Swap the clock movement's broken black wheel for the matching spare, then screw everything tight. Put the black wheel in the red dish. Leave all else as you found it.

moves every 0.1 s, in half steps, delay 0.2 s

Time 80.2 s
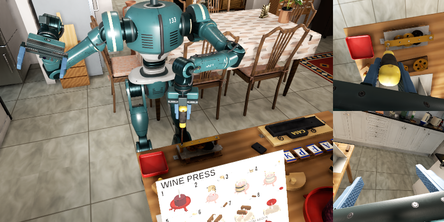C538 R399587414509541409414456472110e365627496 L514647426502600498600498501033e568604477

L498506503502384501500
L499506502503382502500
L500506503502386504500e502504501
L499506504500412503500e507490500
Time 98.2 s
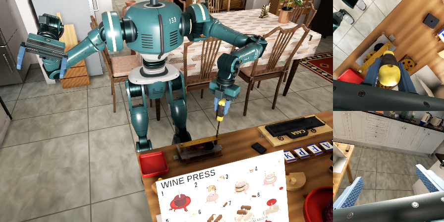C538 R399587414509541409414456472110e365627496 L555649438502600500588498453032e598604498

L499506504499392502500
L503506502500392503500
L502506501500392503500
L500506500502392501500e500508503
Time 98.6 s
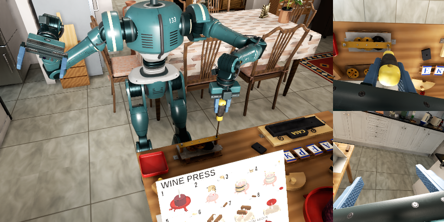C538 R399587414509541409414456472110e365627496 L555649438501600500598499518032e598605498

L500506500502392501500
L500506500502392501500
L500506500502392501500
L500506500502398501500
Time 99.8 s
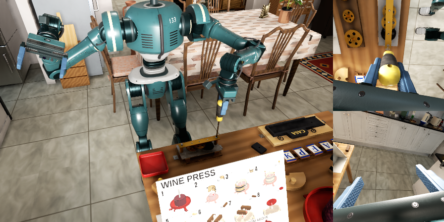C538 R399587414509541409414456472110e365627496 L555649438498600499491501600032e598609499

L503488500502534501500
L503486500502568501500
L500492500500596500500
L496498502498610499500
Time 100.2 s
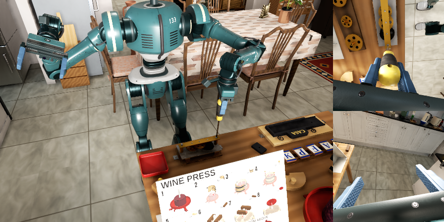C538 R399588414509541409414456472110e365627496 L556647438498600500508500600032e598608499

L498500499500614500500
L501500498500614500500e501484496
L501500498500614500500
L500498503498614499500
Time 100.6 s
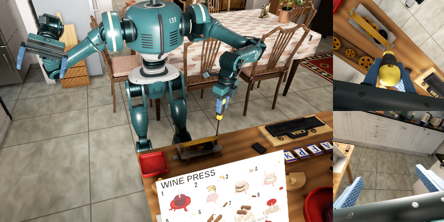C538 R399587414509541409414456472110e365627496 L555647438499600501577500564032e598607498

L500498500500616500500
L497500498501614498500
L498500499500614500500e501488498
L498500503498614499500
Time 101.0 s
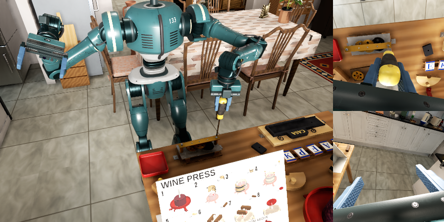C538 R399587414509541409414456472110e365627496 L555647438501600501599500486032e598604498

L499500504498616499500
L502500501500616500500
L503500500500614500500
L500500500500614500500e505488504
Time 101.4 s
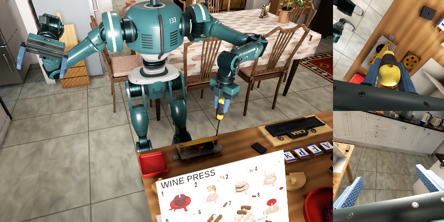C538 R399587414509541409414456472110e365627496 L555647439502600499556498417032e599603498

L497500498501616498500
L500498503498616499500
L500500500500614500500
L502500501500616500500
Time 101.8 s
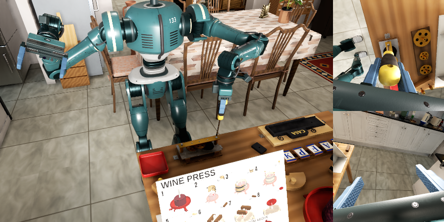C538 R399587414509541409414456472110e365627496 L555647438501600498477499403032e599601498

L501500498500616500500
L499500502498614499500e503492502
L500500503498610499500
L500504500500582500500
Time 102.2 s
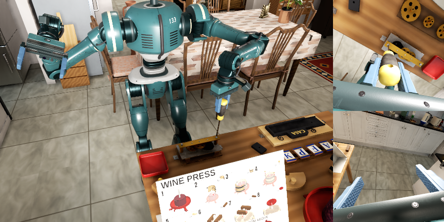C538 R399588414509541409414456472110e365627496 L555647438500600498412499452032e600601499

L500510500500548500500
L500514500500510500500
L500510500500478500500
L500506500502440501500
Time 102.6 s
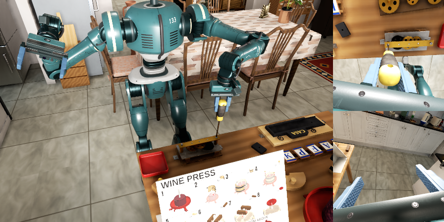C538 R399588414509541409414456472110e365627496 L555648438499600497400499500032e600600499

L500506500502410501500e498504499
L500506500502394501500
L500506500502392501500
L500506500502392501500
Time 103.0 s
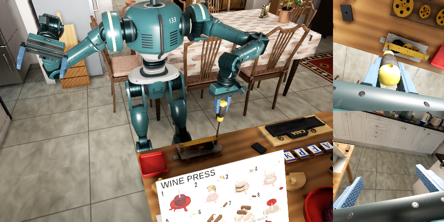C538 R399587414509541409414456472110e365627496 L555649438500600497411498454032e600601499

L500506500502392501500e498504499
L500506500502392501500
L500506500502390501500
L500506500502392501500
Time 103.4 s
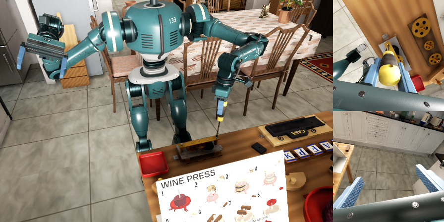C538 R399588414509541409414456472110e365627496 L555649438501600497468498405032e600602499

L500506500502392501500
L500506500502392501500e497506498
L500506500502392501500
L500506500502392501500
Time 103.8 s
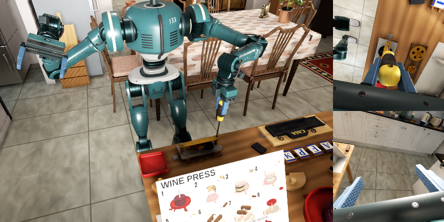C538 R399587414509541409414456472110e365627496 L555649438501600499543498410032e599604498

L500506500502392501500
L500506500502392501500
L500506500502392501500e500506503
L500506500502390501500
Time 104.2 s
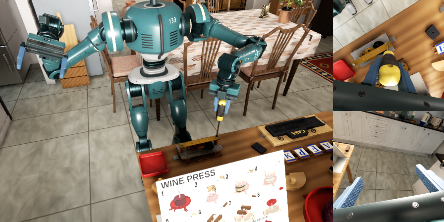C538 R399587414509541409414456472110e365627496 L555649438501600500594499465032e598605498

L500506500502392501500
L498506503500392500500
L501506506499392502500
L503506502500392503500
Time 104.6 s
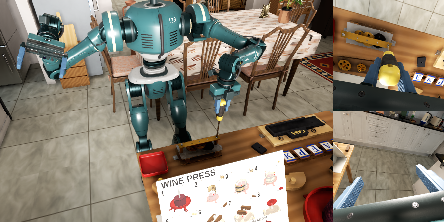C538 R399587414509541409414456472110e365627496 L555649438500600501592499540032e597606498

L503504500502392504500e500508503
L499504502502392501500
L499504502502396501500
L500504500502420501500
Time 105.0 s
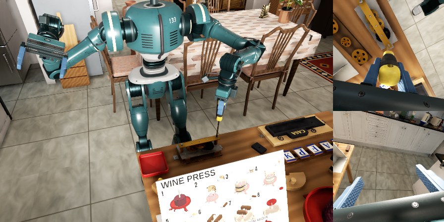C538 R399588414509541409414456472110e365627496 L555649438499600500529501596032e598609499

L500504500502446501500
L499506502500472500500
hold
hold
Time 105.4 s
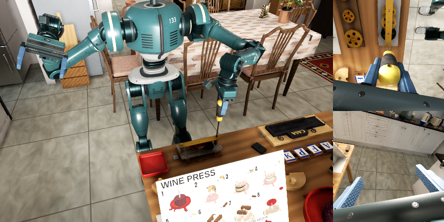C538 R399587414509541409414456472110e365627496 L555649438499600499488501599032e597610499

hold
L500494500502514501500
L500486500502536501500
L503486500502568501500
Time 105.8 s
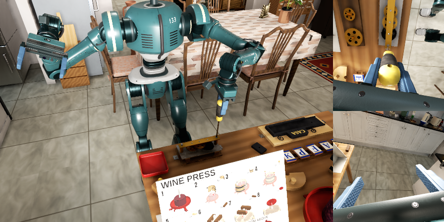C538 R399587414509541409414456472110e365627496 L555649438499600499488501599032e597611499

L500494500500596500500e502482497
L499498502498612499500
L500498500498614499500
L498500499501614498500
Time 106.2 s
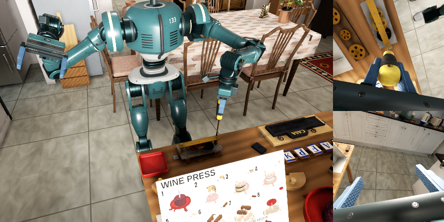C538 R399587414509541409414456472110e365627496 L555647438499600500551500586032e598607498

L497500498501614498500
L498500499500614500500
L500500500500616500500e504486501
L500500500500614500500
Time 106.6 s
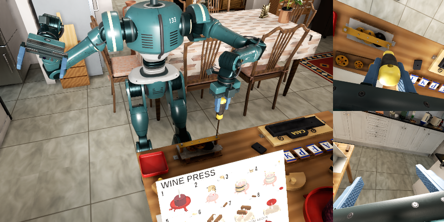C538 R399587414509541409414456472110e365627496 L555647438500600501598499521032e597606498

L500498500500616500500
L500498500500616500500
L500500503498614499500
L500500503498614499500e506488505
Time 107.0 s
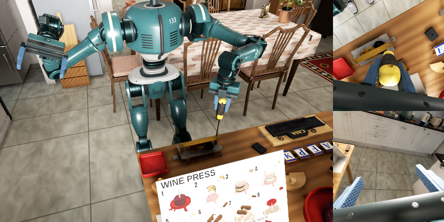C538 R399588414509541409414456472110e365627496 L555647438501600500587499450032e598604497

L500500500500616500500
L500498500500614500500
L500500500500614500500
L500500503498616499500
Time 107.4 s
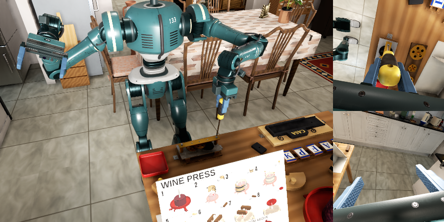C538 R399587414509541409414456472110e365627496 L555647438501600499512498401032e599602498

L502500501500616500500e505490504
L498500499501614498500
L500498500498614499500
L499500502498616499500
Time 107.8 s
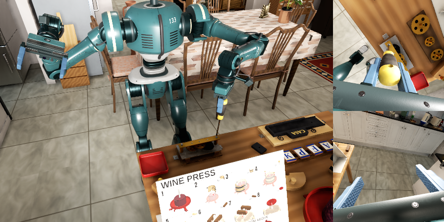C538 R399587414509541409414456472110e365627496 L555647439500600498443498418032e600601499

L502500501500612500500
L502506501500582500500
L500512500500548500500
L500514500500508500500e500498500
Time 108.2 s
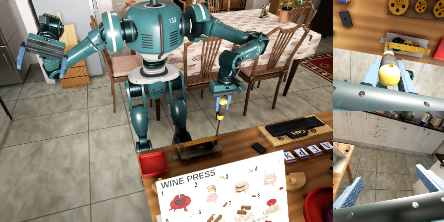C538 R399587414509541409414456472110e365627496 L555647439499600498401499484032e600601499

L498510499500476500500
L498512499500436500500
L498512499500404500500
L500512500499386502500
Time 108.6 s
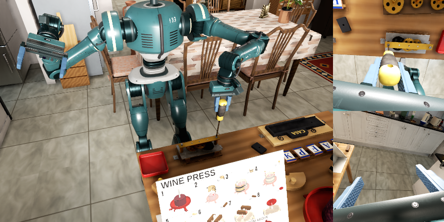C538 R399587414509541409414456472110e365627496 L555648439500600498403499475032e600601499

L502510501499384502500
L504510498500382503500e498506499
L502510497502382501500
L498510499501382498500
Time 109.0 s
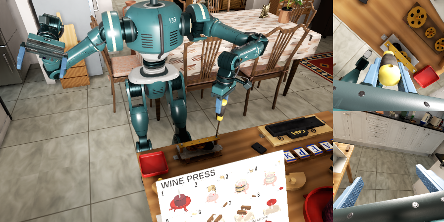C538 R399587414509541409414456472110e365627496 L555648439500600497443498418032e600602499

L500510500501382498500
L502510501500384500500
L504510501502382501500
L501510498503382500500e495508496
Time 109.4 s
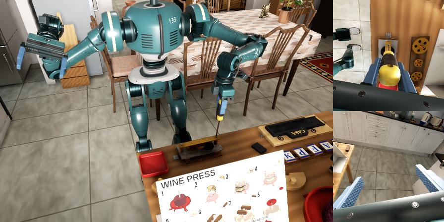C538 R398587414509541409414456472110e365627496 L555648438501600498522498402032e599603498

L502510501503382500500e495506496
L502510501503382500500e499510502
L502510504502382501500e499512502
L503510502503382502500
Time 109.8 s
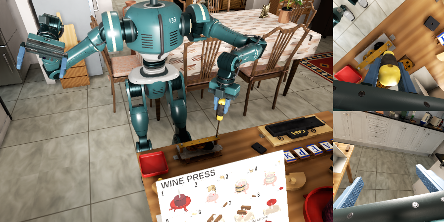C538 R398587414509541409414456472110e365627496 L555648438501600499591498460032e598605498

L503510502503384502500
L500510503503382502500
L499510502504382501500
L500510503503382502500e497512500
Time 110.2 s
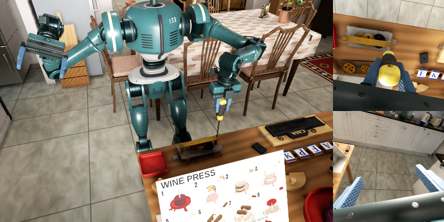C538 R399587414509541409414456472110e365627496 L555648438500600499595500530032e598607498

L499510502503382502500e499508502
L500510503502382504500
L498510506500388503500
L499510504500412503500
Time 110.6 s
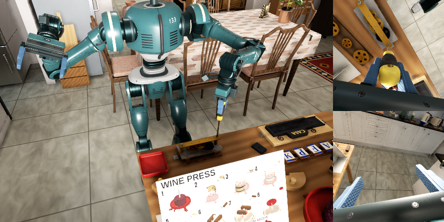C538 R399587414509541409414456472110e365627496 L555648438500600500542500591032e597608498

L497510500503444502500
L498510499503470502500
L497510500
hold
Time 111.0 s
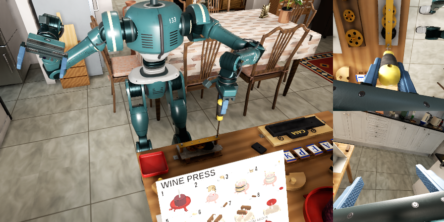C538 R399587414509541409414456472110e365627496 L555648438499600499488501599032e597611498

hold
L499498502500514503500e506486502
L497490500502536501500e508470499
L499486502500568500500e507470498
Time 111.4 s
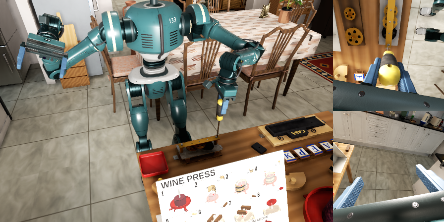C538 R399587414509541409414456472110e365627496 L555648438499600499488501599032e597611498

L500492500500596500500
L500498500500610500500
L501500498500614500500
L501500498500614500500
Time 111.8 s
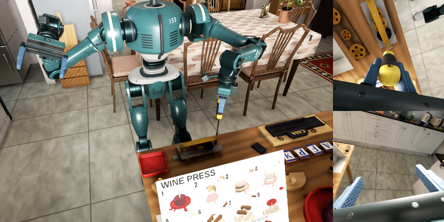C538 R399587414509541409414456472110e365627496 L555646438499600500541500591032e598606498

L501498498500614500500e501488498
L497498498501614498500
L497500500500614497500
L500500500500616500500
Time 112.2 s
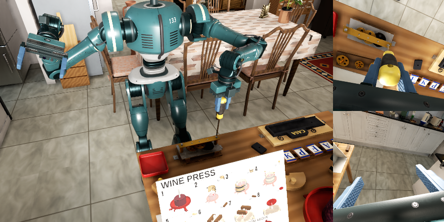C538 R399587414509541409414456472110e365627496 L555646438500600501595500531032e598605498

L502500501500616500500e505490504
L499500502500614500500
L499500502500614500500
L500500500500614500500
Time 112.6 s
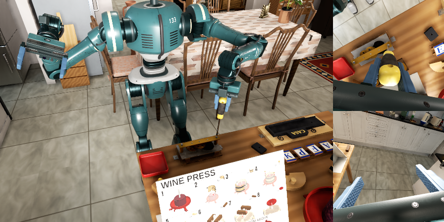C538 R399587414509541409414456472110e365627496 L555646438501600500587499450032e598603498

L500500500500616500500e505490504
L500500503498614499500
L500498503498616499500
L502498501500616500500
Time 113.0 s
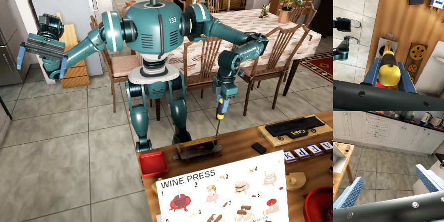C538 R399588414509541409414456472110e365627496 L555646438501600499522499402032e599601498

L500500500500614500500
L501500498500614500500e503492502
L500500500500616500500
L501500498500614500500
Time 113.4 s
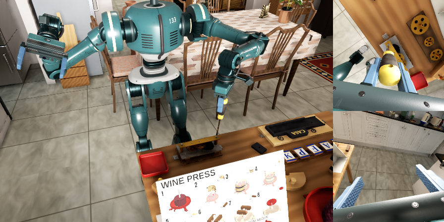C538 R399587414509541409414456472110e365627496 L555646439500600498443498418032e600601499

L500502503498608499500
L499506502498582499500
L500510500500548500500
L500512500500510500500
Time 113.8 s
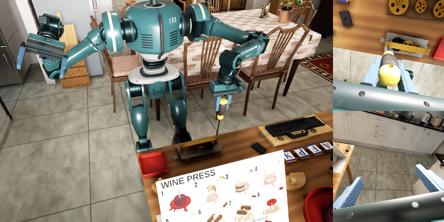C538 R399587414509541409414456472110e365627496 L555646439499600497401499483032e600600499

L500510500500478500500e500500500
L500508500500436500500e502496501
L498508499500402500500
L500508500500386500500
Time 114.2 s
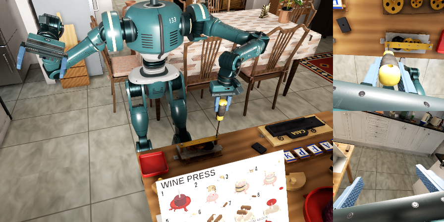C538 R399587414509541409414456472110e365627496 L555648439499600497401499484032e600600500

L500508500500384500500
L500508500500384500500
L502508501500384500500
L503508500502382501500
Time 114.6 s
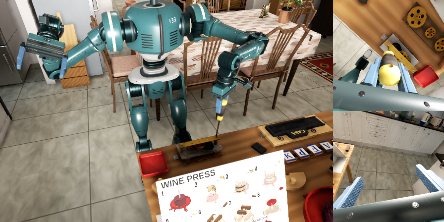C538 R399587414509541409414456472110e365627496 L555648439501600497452498413032e600601499

L503508500502382501500e497506498
L501508498503384500500e495500494
L502508501503384500500
L502508501503382500500
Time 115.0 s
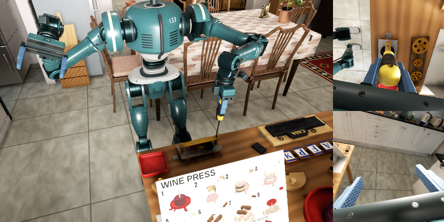C538 R399587414509541409414456472110e365627496 L555648438501600498522497403032e599602499

L502508501503382500500
L500508503503384500500
L502508504502384501500
L503506502503382502500e499510502
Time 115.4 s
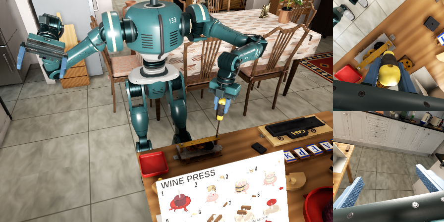C538 R399587414509541409414456472110e365627496 L555648438501600499592498460032e598604498

L500506503503382502500
L500506503503382502500
L500502500502382501500
L500500500502384501500e500506503
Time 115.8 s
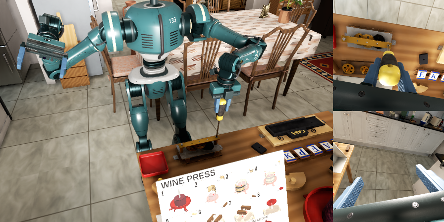C538 R399587414509541409414456472110e365627496 L555648438500600500595500531032e598606498

L502500501502386501500
L502500501502386501500
L502500501502390501500
L499500504500414500500
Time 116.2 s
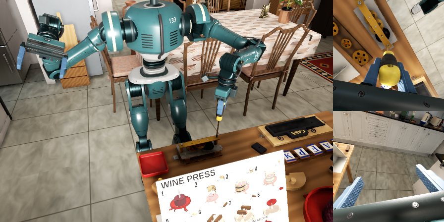C538 R399587414509541409414456472110e365627496 L555648438499600500541500591032e598607498

L499500504500446500500
L498500499503474500500
hold
hold
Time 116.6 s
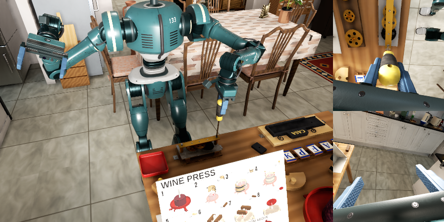C538 R399587414509541409414456472110e365627496 L555648438498600498488501599032e598610499

L500500503500500500500
hold
hold
L502490501502516501500e502486497
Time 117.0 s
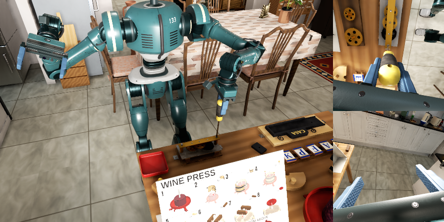C538 R399587414509541409414456472110e365627496 L555648438499600499486501599032e597610499

L502482501502536501500
L497484500501568498500
L500494500498596499500
L501498498500612500500
